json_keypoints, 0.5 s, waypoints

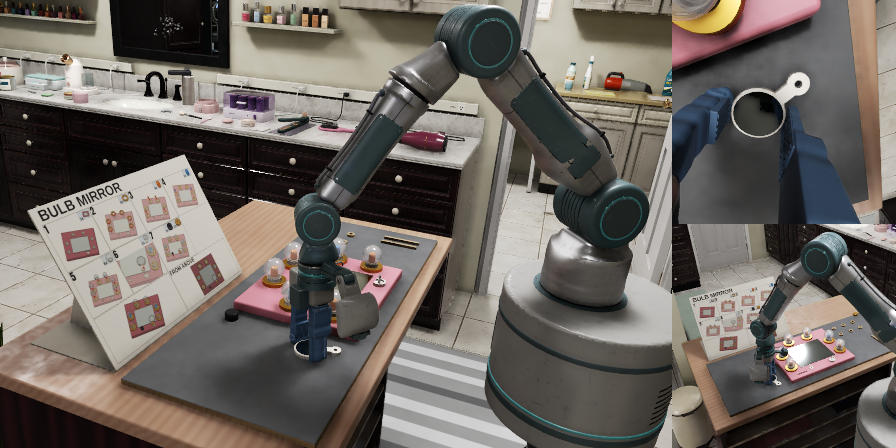R 291 461 24, -9 2 -100, -98 20 9, 51. Base. Camera -321 1061 609, 65 -67 -37, -70 -71 6
{"arm": {"points": [301.8, 458.7, 143.7, 326.3, 453.9, 21.0, 256.6, 468.3, 27.3]}, "base": [0.0, 0.0, 0.000]}

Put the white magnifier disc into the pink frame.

{"arm": {"points": [300.2, 459.6, 143.0, 320.7, 455.5, 20.6, 258.7, 468.3, 26.3]}, "base": [0.0, 0.2, 0.001]}
